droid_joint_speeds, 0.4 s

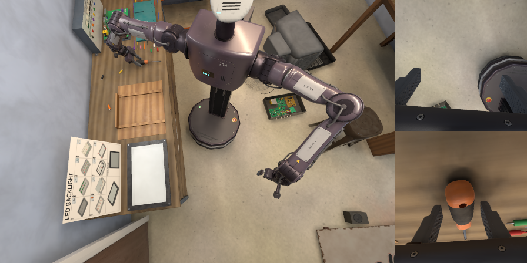R joints 23 90 -122 56 -12 60 -40, -39 -654 784, -24 44 -87, -88 -48 0, 52. L joints -49 121 14 95 -49 17 119, 439 455 897, 0 0 -100, 0 -100 0, 110. Torso joints 762. Base. Camera 613 139 1903, -26 -14 -96, -39 92 -3

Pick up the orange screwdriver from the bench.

[-0.03, -0.03, -0.02, -0.01, 0.11, -0.01, 0.08, 0.89, 0.00, 0.00, 0.00, 0.00, 0.00, 0.00, 0.00, 0.00, 0.000, 0.000, 0.000, 0.000]
